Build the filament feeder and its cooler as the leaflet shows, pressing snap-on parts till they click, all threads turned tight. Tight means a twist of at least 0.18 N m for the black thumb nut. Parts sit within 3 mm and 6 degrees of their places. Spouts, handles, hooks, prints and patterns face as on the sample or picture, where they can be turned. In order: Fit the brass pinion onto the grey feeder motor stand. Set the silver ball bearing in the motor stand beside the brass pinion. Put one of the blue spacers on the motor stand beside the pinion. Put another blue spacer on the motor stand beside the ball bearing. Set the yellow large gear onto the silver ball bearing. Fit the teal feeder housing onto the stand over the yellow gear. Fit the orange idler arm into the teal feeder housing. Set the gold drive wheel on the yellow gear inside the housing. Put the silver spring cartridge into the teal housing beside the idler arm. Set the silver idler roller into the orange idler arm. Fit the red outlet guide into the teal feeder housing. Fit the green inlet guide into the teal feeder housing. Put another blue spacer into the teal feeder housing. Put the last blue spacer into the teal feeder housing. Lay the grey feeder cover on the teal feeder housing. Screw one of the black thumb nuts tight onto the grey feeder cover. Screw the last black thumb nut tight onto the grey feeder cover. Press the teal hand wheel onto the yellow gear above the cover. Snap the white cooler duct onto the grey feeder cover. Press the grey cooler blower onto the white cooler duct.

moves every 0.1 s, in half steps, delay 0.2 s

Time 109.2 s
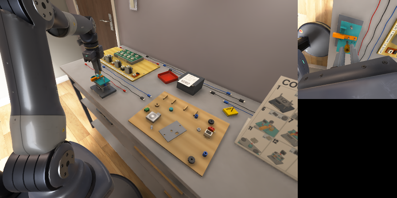C543 R434599410500600500526501597016e435511331

R500518498
R501524496
R503532496
R502536498
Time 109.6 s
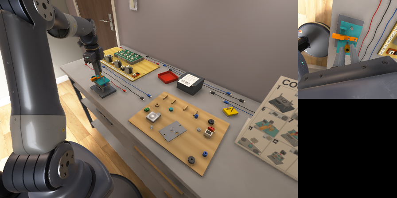C543 R434601410500600500526500597016e435511331

R500536498
R501532496
R503530496
R502528498
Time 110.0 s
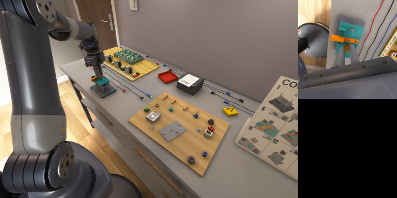C543 R434605410500600500526500597016e435512333

R503524496
R501518496
hold
hold
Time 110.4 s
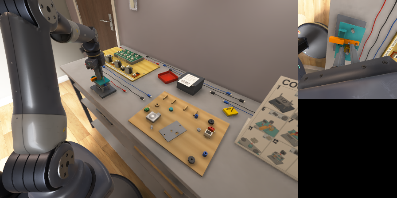C543 R434608410500600500526500597016e435513334

R503508496
R503500496498500502510
R503498496498500502507
hold
R500498498
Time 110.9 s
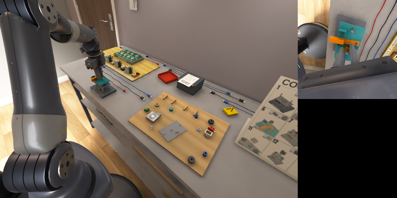C543 R434608410499600500526500597016e435513334

R500496498
R500486498
R502470498
R507446493500502498500
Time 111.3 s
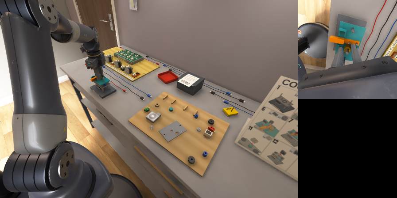C543 R434608410499600499526501597023e435513334

R516432481499502494500
R543458455497506485500
R570494432494510478500
R582516420492512476500
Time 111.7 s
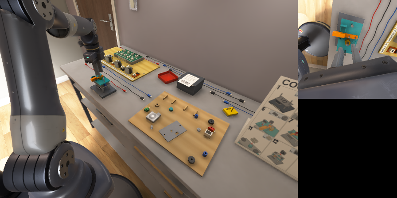C543 R436598409501600499526501596023e435510329

R583522418491514474500
R583526418489514473500
R581528418489512473500
R581528418491512474500
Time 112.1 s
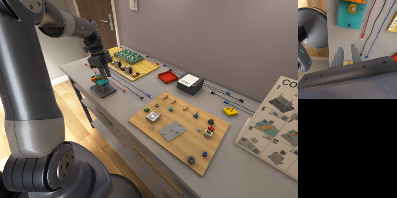C543 R452600392518598492535501594023e437505320

R581528418488512475500
R580530420488512475500
R578530421488512475500
R578528419486512475500
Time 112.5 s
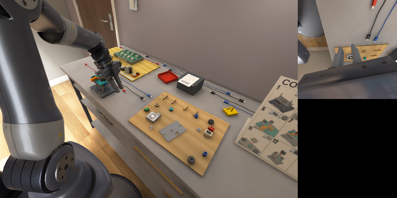C543 R469606374535592482544501590023e440503316

R578528419486512475500
R576530419486512477500
R574530420486512477500
R566526431488510479500
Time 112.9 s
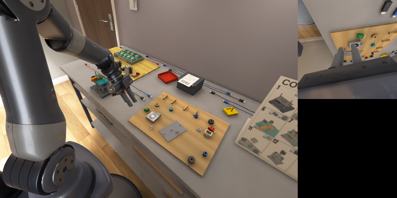C543 R486612357549582470552501586023e444503317

R556522441489508484500
R543516455490506488500
R530510469494504491500
R513506484
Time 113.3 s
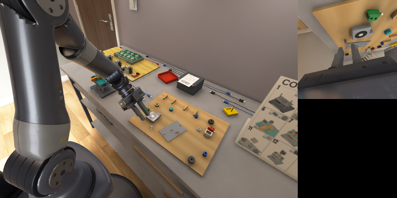C543 R501618341557571459558501581023e450506321

R503502494
hold
hold
hold
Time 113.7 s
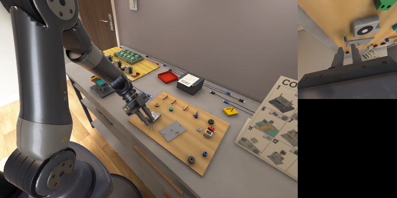C543 R504620337559567455560501580023e452508323

hold
R498500500500502500500
hold
R500500500500500500500
R500500498
hold
R500502498
R500514498
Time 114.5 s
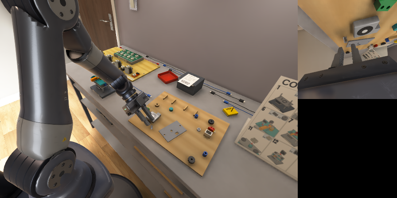C543 R504620337559567455560501580023e452508323

R500528498
R500532498
R500526498
R500514498
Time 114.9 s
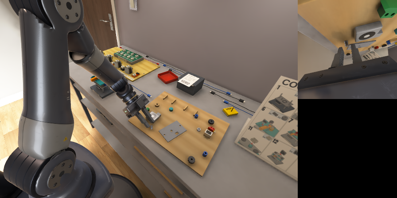C543 R504624337559567455560501580023e454509325

R500504498
hold
hold
R500500498500500500477
hold
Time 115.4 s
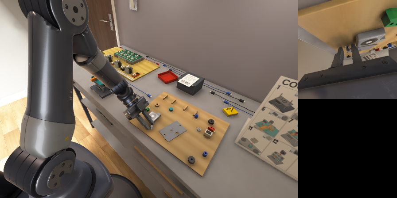C543 R504627337559567455560501580023e455511328

hold
hold
hold
hold
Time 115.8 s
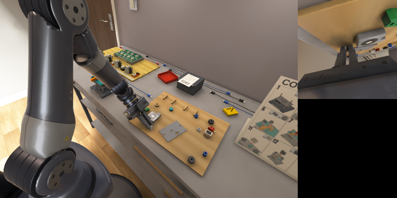C543 R504627337559567455560501580010e455511328

R500494500500500502500
R498486500503500505500
R496480499508502510500
R496480499513504519500
R496484501518506526500
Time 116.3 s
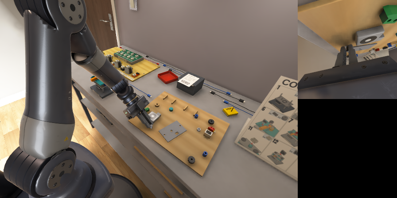C543 R504625337557569456560501580009e454510327

R493490503523506529500
R491494502525506529500
R491496502523506529500
R491496504523506529500
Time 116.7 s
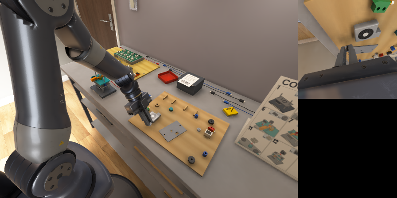C543 R503622338540585465563501577009e454505316

R491498504525506529500
R491498504525506529500
R493498507525506527500
R493498507525506527500
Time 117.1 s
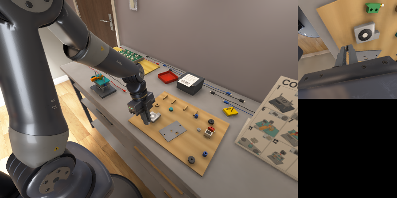C543 R501622339519596481567501574009e455502307

R491500504525506527500
R491500506525506527500
R491498506525506527500
R493498507528506526500
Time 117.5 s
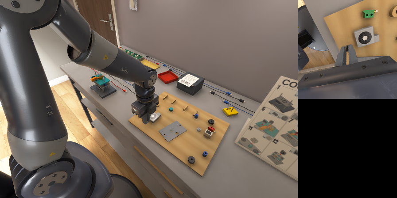C543 R499621341499600500570501571009e457501302

R493500507528506526500
R493500507526506525500
R493500507528506526500
R493502507528508526500
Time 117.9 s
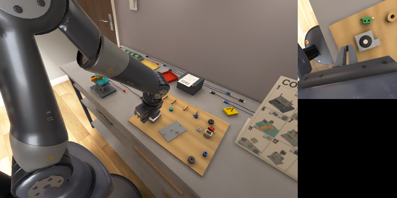C543 R497621342480596521573501568009e461501299

R493504507528508524500
R493508507526506523500
R495514505525504521500
R497518504519504516500
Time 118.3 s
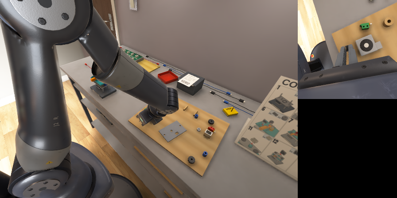C543 R496622344465584542577500564009e469504298

R498522502511504508500
R498518500504502503510
R498508498502500500505
hold
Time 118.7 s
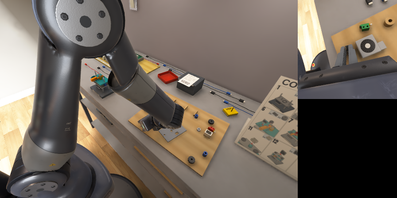C543 R495626345458574552579501562011e479509299

hold
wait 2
R495498503500498500500
R493498507
R492496509500498500500
